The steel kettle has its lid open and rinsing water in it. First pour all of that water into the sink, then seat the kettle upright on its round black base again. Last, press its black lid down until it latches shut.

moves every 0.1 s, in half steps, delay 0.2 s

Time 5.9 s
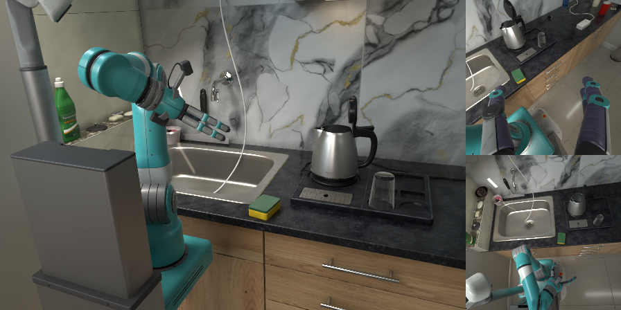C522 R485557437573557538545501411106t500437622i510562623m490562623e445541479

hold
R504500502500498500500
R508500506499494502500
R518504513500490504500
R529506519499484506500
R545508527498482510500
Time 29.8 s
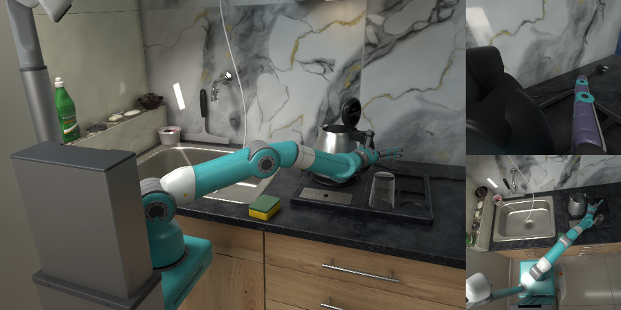C522 R616613540576499565565511425106t500435621i510557627m490558626e513596482

R489498482491500505500t500519501i500493498m500493498
R476496465483498508500m500492498
R465496451477498512500t500511501
R458498442472498514500t500507501i500494499m500494499
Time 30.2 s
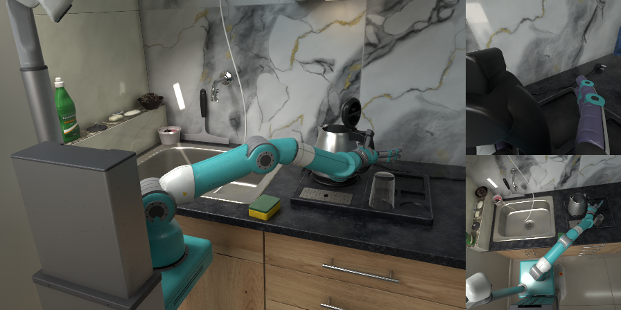C522 R615613537576503565565510425093t500446621i510553626m490553626e513592481

R456498436468498516500i500493499m500492499
R458492437470506517500t500505500i500492499m500492499
R456480441476522515500t500505500i500491499m500491499
R457462450477534512500t500506500i500490499m500489499
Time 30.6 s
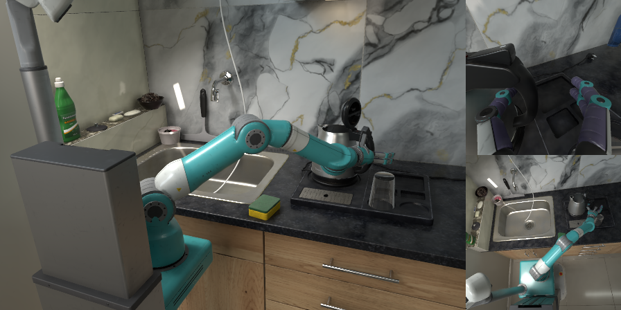C522 R607613525574522564565501424076t500455622i510546624m490545624e507576475

R460434462480534506500t500507501i500489500m500488500
R471420481483528503500t500507500i500488500m500488500
R489426500488522501500t500507500i500488500m500488500
R501438512492516499500t500507500i500488500m500488500
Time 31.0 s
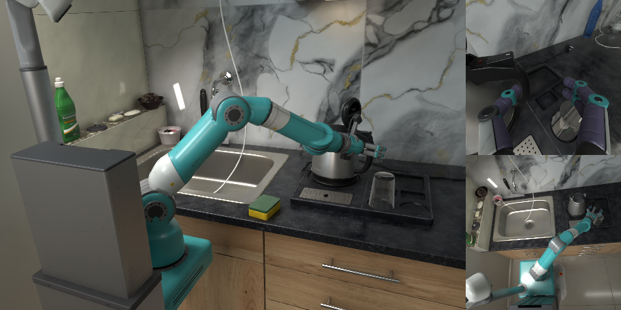C522 R600605516582534546550494414060t500461622i510536623m490535623e495560474

R509440515495514498500t500509500i500495500m500495500
R514428522497512501500t500512500i500495500m500495500
R516418538499508506500t500503499i500497499
R503428561502498514500t500513497i500487497m500487497
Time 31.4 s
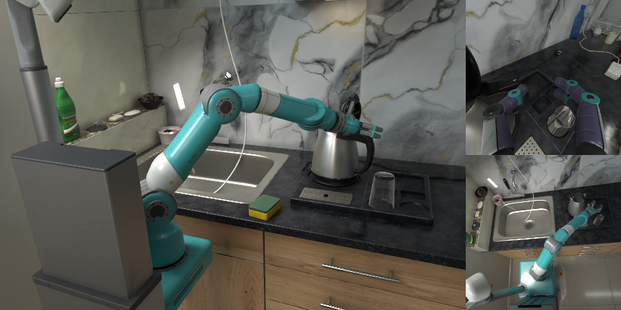C522 R599591517587536533539489409039t500469622i510523623m490522623e489555476

R488442571503488517500t500503500i500499500m500499500
R474464578504478520500t500513497i500492498m500492498
R464480580505470522500t500499501i500504501m500505501
R455494581504476515500i500503501m500504501
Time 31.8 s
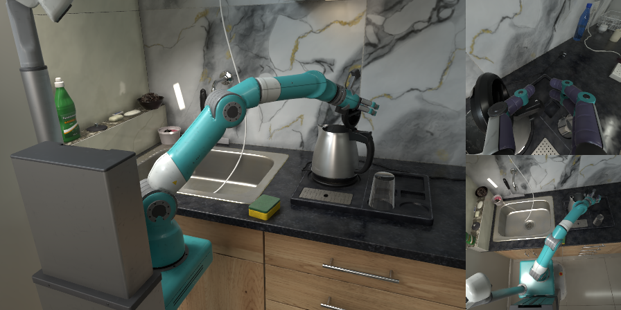C522 R599576529583544534541494409022t500480621i510517622m490516622e492560481

R449502580501488507500t500495502
R442508575
R439516571
R437518566
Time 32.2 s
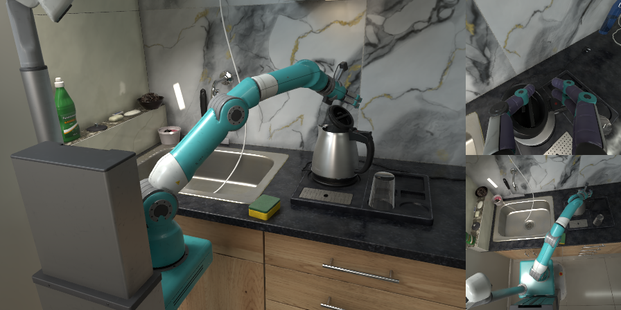C522 R589575546573550545553500415025t500480622i510519623m490519623e493564487

R435522565
R443530558
R455540546
R475548526
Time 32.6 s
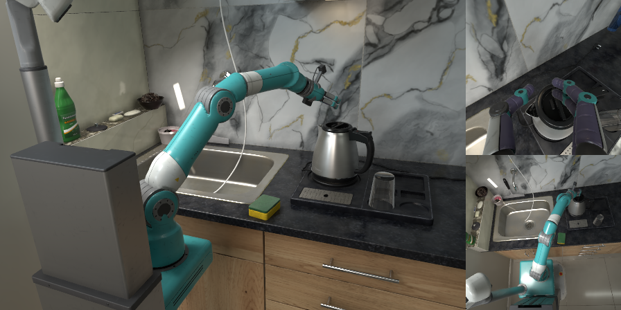C522 R576579560574550545553500415026t500479622i510519623m490519623e485559492

R489550510
R497542501
R500530500
R500522500
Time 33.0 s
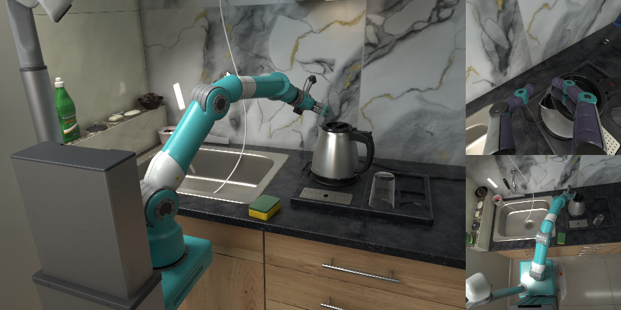C522 R572589564574550545553500415026t500479622i510519623m490519623e482558494

R500518500
R501512498
hold
Rm500502501
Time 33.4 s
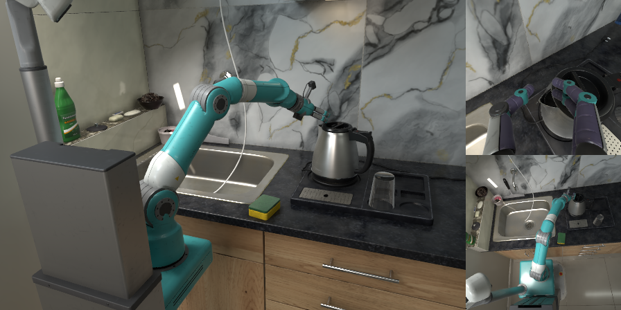C522 R571592564574550546553499415025t500479622i510519623m490518623e482558494

Rm500503501
R500508500t500497500i500504500m500507501
R496498498t500488500i500512500m500517501
R488484492t500480500i500520500m500529500
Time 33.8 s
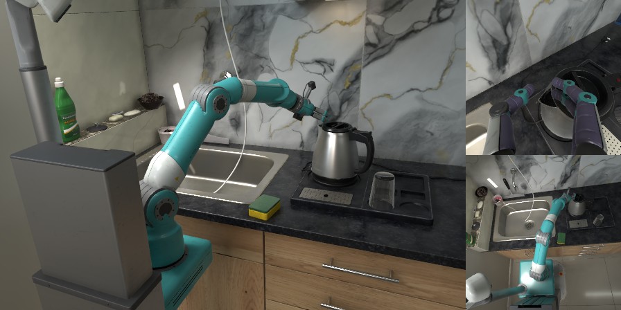C522 R571592564574550546553499415025t500479622i510519623m490518622e482558494

R470466478t500475500i500525500m500541497
R451456467t500473500i500527500m500532498
R429464457t500477500i500523500m500518500
R417478450500500500500i500515500m500509501
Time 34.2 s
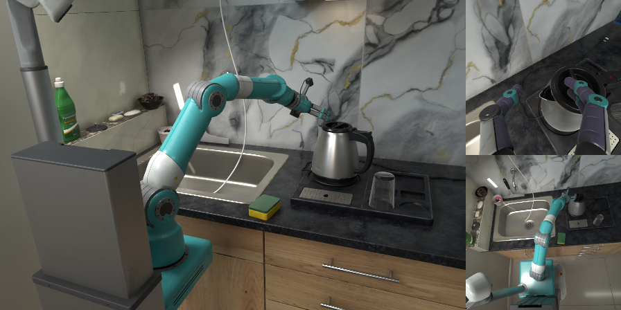C522 R569589563573550546553500415064t500461623i510537624m490543623e479555492

R416486447t500492499i500509499m500503501
R423488452
R442492463
R461496476t500499500m500499500
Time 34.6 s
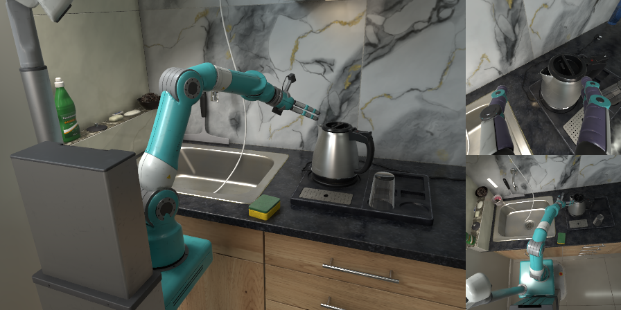C522 R551583552574549546553500415106t500438622i510561623m490564623e466545481

R479500488
hold
hold
hold
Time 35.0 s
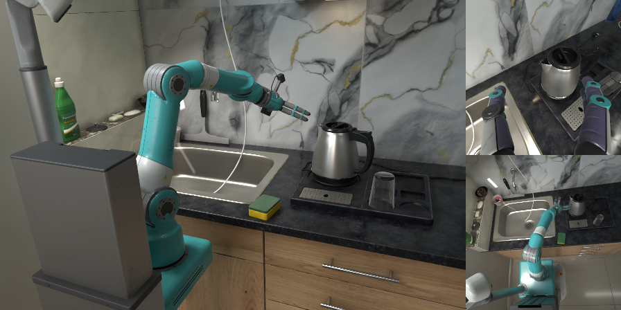C522 R544582547574550546553500415106t500436622i510562623m490562623e458541474

hold
hold
hold
hold
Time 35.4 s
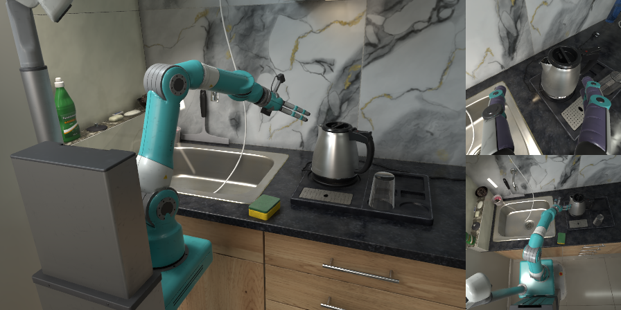C522 R544582547574550546553500415106t500436622i510562623m490562623e458541474

hold
hold
hold
hold
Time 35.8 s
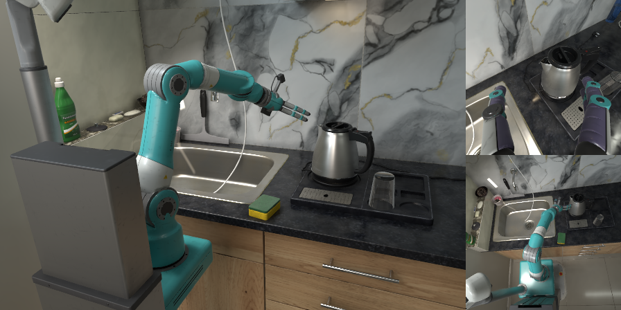C522 R544582547574550546553500415106t500436622i510562623m490562623e458541474

hold
hold
hold
hold
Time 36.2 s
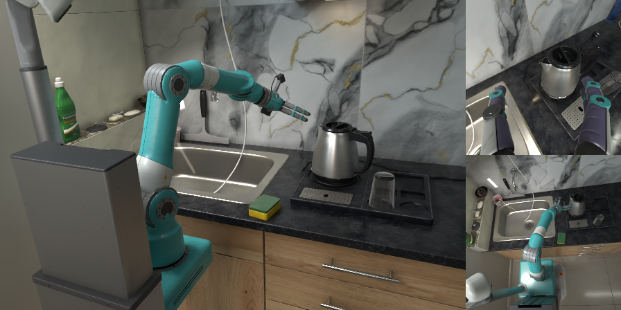C522 R544582547574550546553500415106t500436622i510562623m490562623e458541474

hold
hold
hold
hold
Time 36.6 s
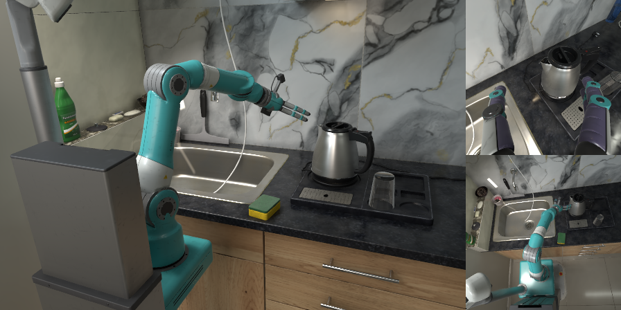C522 R544582547574550546553500415106t500436622i510562623m490562623e458541474

done
